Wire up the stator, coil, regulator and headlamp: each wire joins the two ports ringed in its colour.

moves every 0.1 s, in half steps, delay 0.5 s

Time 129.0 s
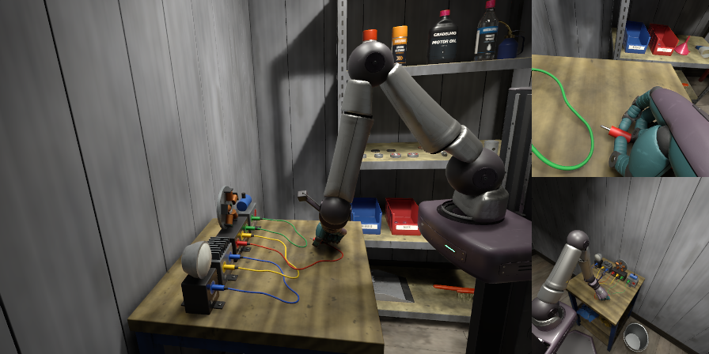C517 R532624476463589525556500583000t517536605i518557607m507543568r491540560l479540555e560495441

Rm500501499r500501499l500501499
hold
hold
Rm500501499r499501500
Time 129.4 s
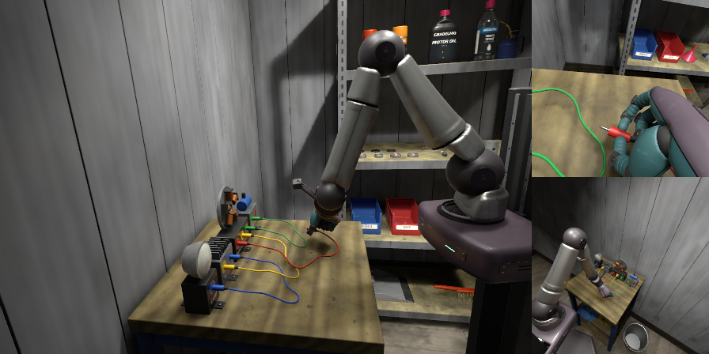C517 R528616481462589523552500586000t518536605i520557608m507543564r490541557l478541552e566490443

R489492518499494502500
R463478546499488502500
R438470576499482502500
R421472592500480500500
R413482599500478500500
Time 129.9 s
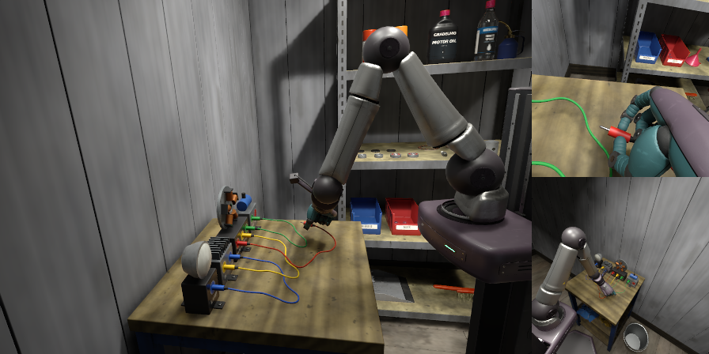C517 R527613483461589523550500586000t518536605i520557608m507544563r490542556l478542551e569488444

R411492600500480500500t502509496i501489493
R414502595500480500500t503512494i502487491
R419512584500482500500t503514493i503485490
R430522566502482501500t503516491i504484489
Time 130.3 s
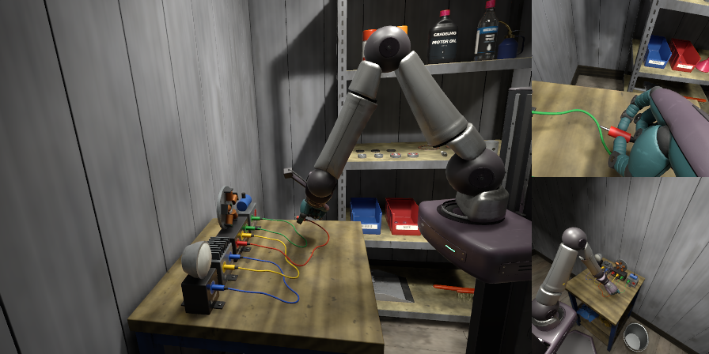C517 R520610491459589520544501590000t518536605i520557608m506545562r490542556l478542551e570488446

R446530547501484502500t503518490i504482488
R463530529501486502500t503519489i504482487
R478526513499490502500t503520489i504480487
R488518505t503518490i504482488r500501499
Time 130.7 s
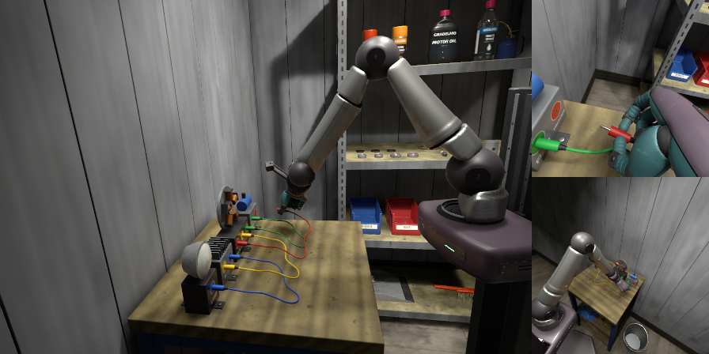C517 R505609507458590515534501594000t518536605i518557607m506545562r490542556l478542551e568491453

Rt503514493i503485491l500500499
Rt503509496i502489493m500500499r500501498
Rt502508497i502490495r500501499
Ri502490494
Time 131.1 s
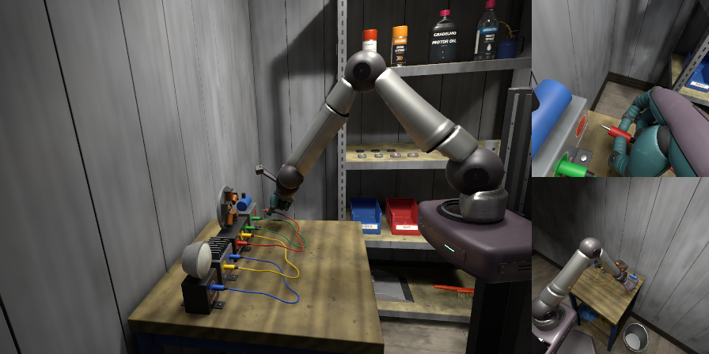C517 R495614515456589511525500597000t518536605i519557607m506545562r490543556l478542551e562498459

Rm500500501r500500501
R501498498501498498500
R496496499499494496500
R492494500498490491500
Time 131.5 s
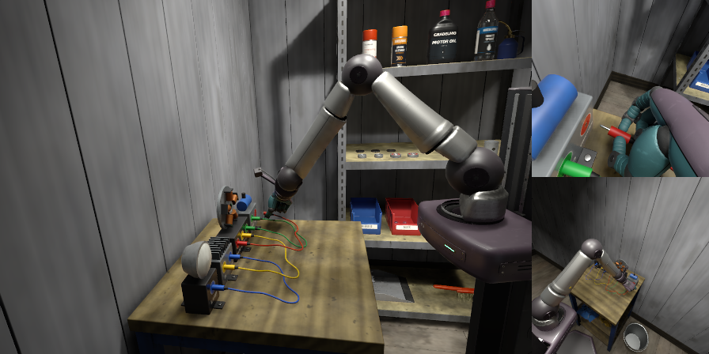C517 R494616515456589510524501597000t518536606i519557608m506545562r490543555l478542550e561500460

R487492501498486485500
R485492500496484482500
R483492502497488487500
R485496502
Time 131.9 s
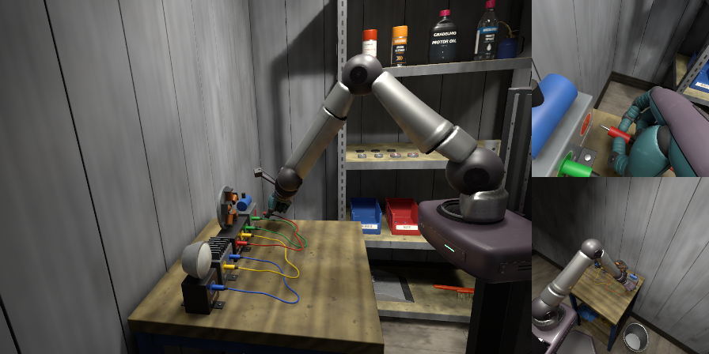C517 R494616515456589510523500597001t518535606i518557608m506545562r490543555l478542550e561500460

R487496503
R489498501
hold
hold
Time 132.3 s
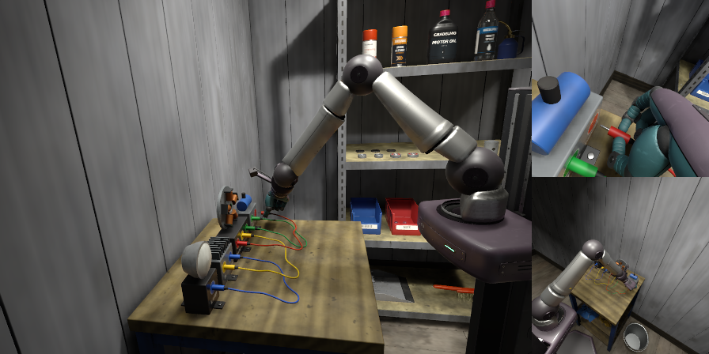C517 R492615515463593506516500599001t518535606i518557608m506545562r490543556l478542550e562500462

hold
R496500501
R491500502
R487500503t502511495i502489493l501499501
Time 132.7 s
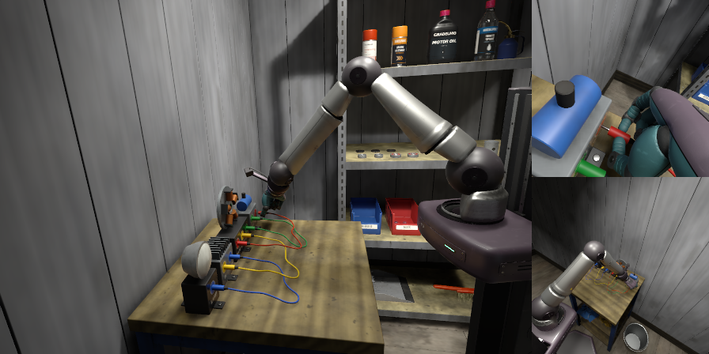C517 R490615515465593505514500599001t518535606i518557608m506545562r490543556l478542550e562501464

R487498501t503513494i503487492
Rt503515492i503486490
R494498500t504517491i504484489
R492498500500498500500t504519489i504482487
Rt505520488i505480486
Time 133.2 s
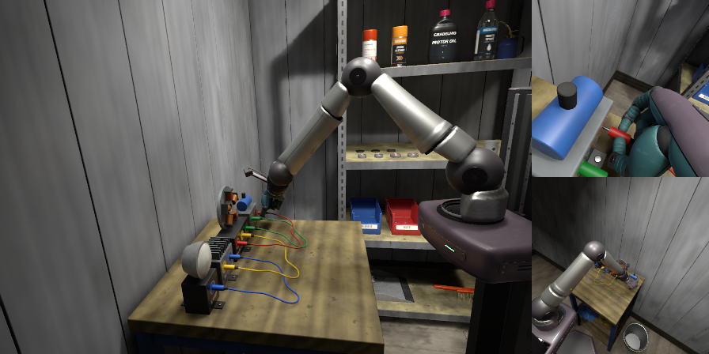C517 R489615515465593505514500599000t518535606i518557608m506545562r490543556l478542550e561502464

R490498499
R486496498
R482496499
R480496499
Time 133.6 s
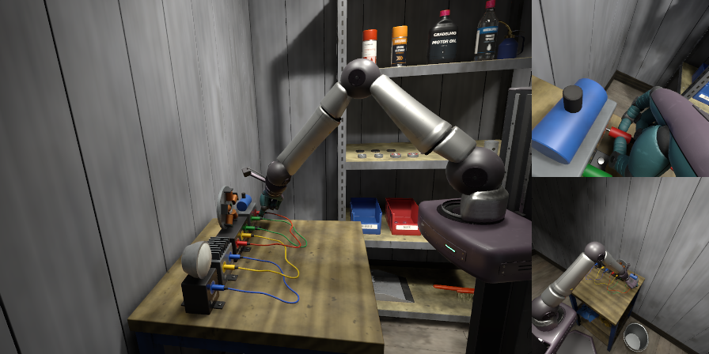C517 R488615516465593505514500599000t517536606i519557608m506545562r490543556l478541551e561503465

R477496500
R479496501
hold
Rt504520487
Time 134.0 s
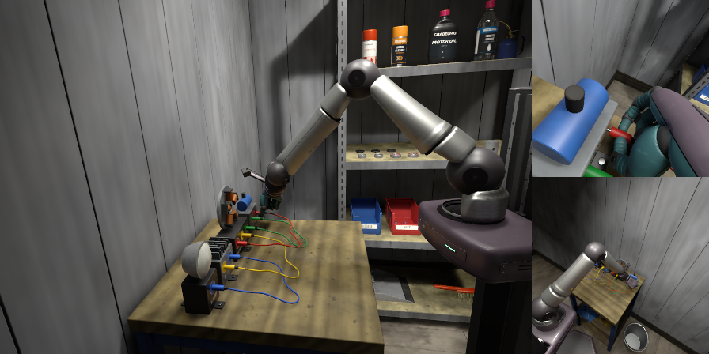C517 R488615516465594505514500599000t517536605i519557608m506545562r490543556l478541551e561503465

hold
hold
R492496498
R499498498
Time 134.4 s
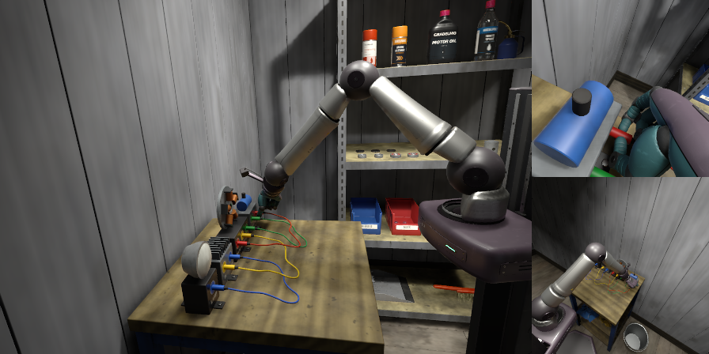C517 R486615516465594505514500599000t517536605i519557608m506545562r490543556l478541551e560504465

R505498497
R507498498
R505498497
hold
hold
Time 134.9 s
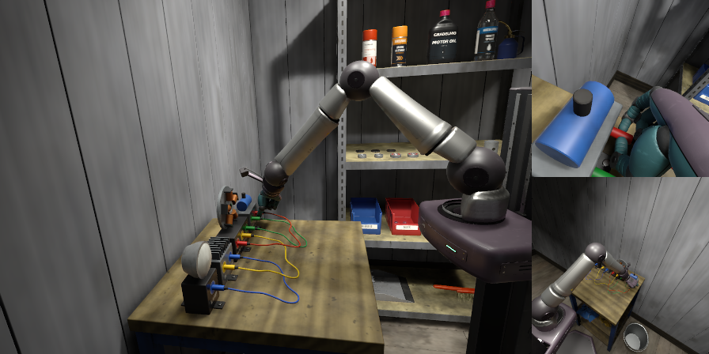C517 R486615516465593505514500599000t516536605i518557608m506545562r490543556l478541551e560504465

Rt502516491i504484490
Rt500506497i501494497
Rt500499500i500501500
Rt500497500i500503500
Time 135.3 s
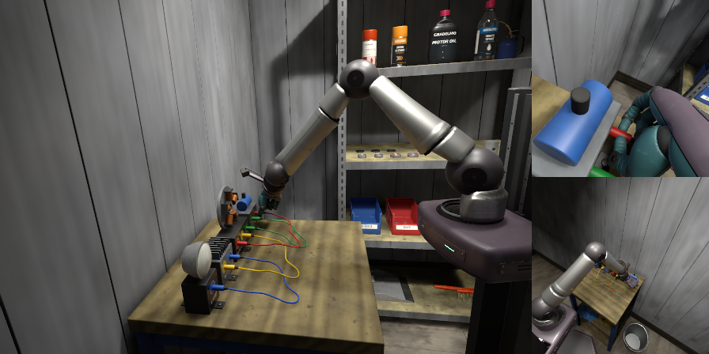C517 R487615516465593505514500599000t517536605i518557608m506545562r490543556l478541551e560503465

Rt500495500i499504499
Rt500492502i499507499m500499505r500498503l500500503
Rt500495501m500498507r500499503l500499503
Ri499503500m500499508r500498506l501498506
Rm500500506r500499503l500499504
Ri500499500m500500505l500500503
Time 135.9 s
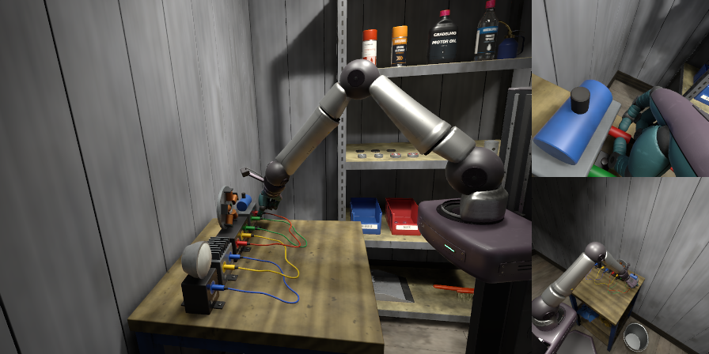C517 R487615516465593504513500599002t517535606i518559608m506545562r490543556l478541551e561503465

R503496497r500500502l500500502
R507488496t500498501r500500503
R516476496t500497501i500501500r500500502
R531460494t500496501r500500502l501500501
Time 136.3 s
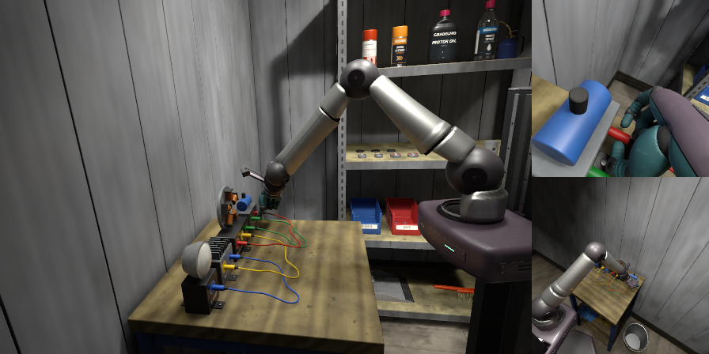C517 R487615516465594504513500599010t518530606i517566607m506543569r490542560l478540554e561503465

R546444492t500496500i500503500
R563426488t500498499r500500502
R579416484t499496499i499505500r500499501l500499501
R592412482t499497500
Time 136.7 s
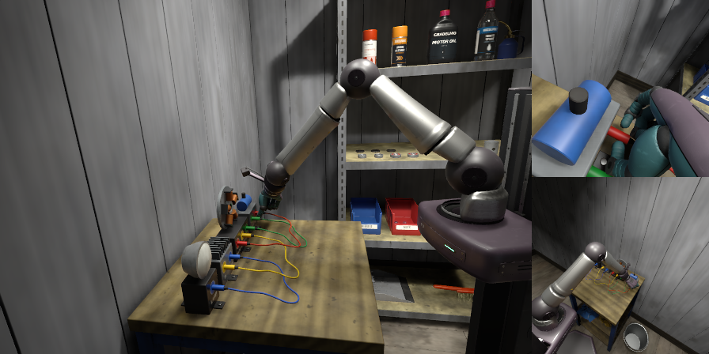C517 R487615516465593504513501599009t517530606i518565608m507543574r490541563l478540558e561503465

R597416479t499495500i499505500
R592424482
R579436484t500497500i500503500
R559452487
